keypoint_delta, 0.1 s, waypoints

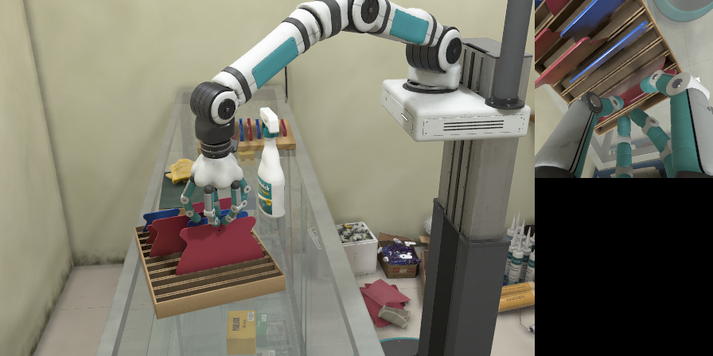R -115 534 1032, -3 99 10, 33 11 -94, 15, tips 0 -14 147, 43 -14 146, 10 13 147, -9 13 147, -43 -13 147. Base. Camera 696, -1 40 92, 100 2 0

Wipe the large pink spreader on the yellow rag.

R500530500501499498498499507t500500500i500499500m500500500r500500500l500500500 B500500500
